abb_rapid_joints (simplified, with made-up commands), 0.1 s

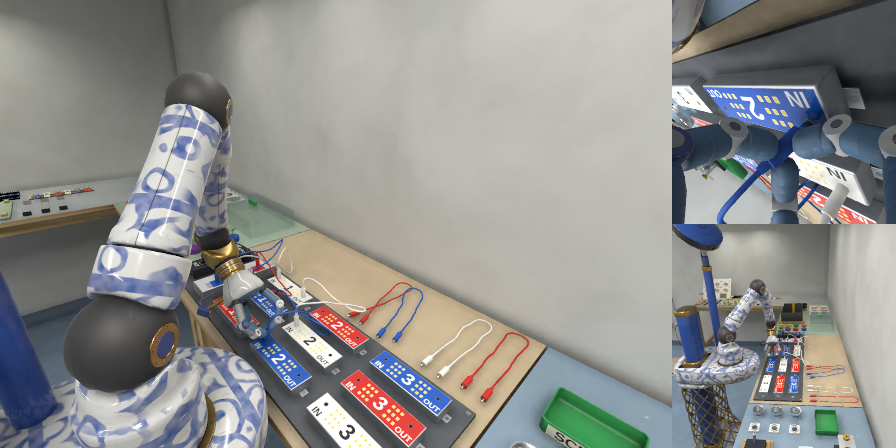R joints -37 37 19 124 -44 67 56, 307 127 53, 11 -69 -71, 83 46 -32, 12, tips 0 -13 132, 13 7 132, -11 7 132. Torso joints 570. Base. Camera 42 -385 538, 62 69 -37, 75 -66 1
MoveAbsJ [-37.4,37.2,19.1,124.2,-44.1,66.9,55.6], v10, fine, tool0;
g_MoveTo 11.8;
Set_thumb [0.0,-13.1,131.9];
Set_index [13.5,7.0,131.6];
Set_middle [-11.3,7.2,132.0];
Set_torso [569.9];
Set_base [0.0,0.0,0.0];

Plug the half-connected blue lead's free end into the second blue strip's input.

MoveAbsJ [-36.6,36.7,19.1,124.8,-44.4,65.1,55.4], v40, fine, tool0;
g_MoveTo 0.0;
Set_thumb [0.0,-9.9,129.9];
Set_index [13.5,7.2,131.9];
Set_middle [-8.1,1.8,128.9];
